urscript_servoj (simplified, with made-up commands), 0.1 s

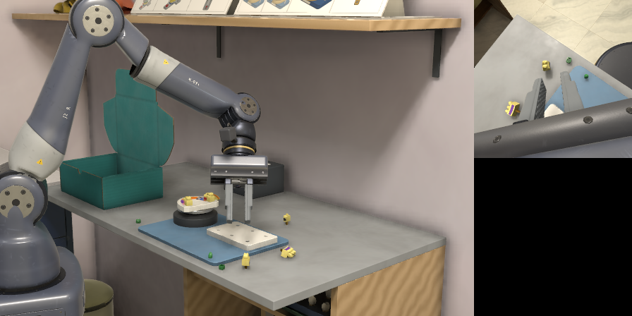R joints 2 32 87 -37 76 -62, 461 -145 86, -20 -57 -79, -96 29 3, 23. Torso joints 478. Camera 71 -1333 480, 30 93 -22, 95 -31 0
servoj([0.0385, 0.5500, 1.5271, -0.6407, 1.3349, -1.0864])
rq_move(202)
set_torso([0.478])

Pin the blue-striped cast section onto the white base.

servoj([0.1072, 0.6216, 1.5032, -0.6762, 1.3174, -1.0127])
rq_move(200)
